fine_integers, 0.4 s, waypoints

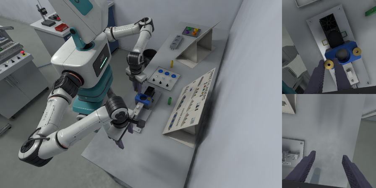R 380 -372 208, 0 0 -100, -26 -97 0, 72. L 346 -16 138, 0 1 -100, 87 -50 -1, 24. Base. Camera 534 -619 872, -17 61 -77, 97 22 -4
37960,-37172,20815,-31123,4147,-11,7245,34558,-1555,13807,-27109,-15707,-23,2379,0,0,0

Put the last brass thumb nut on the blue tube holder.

37963,-37132,20823,-31098,4164,9,7245,34371,-2257,12611,-27201,-15695,34,0,-1,1,2
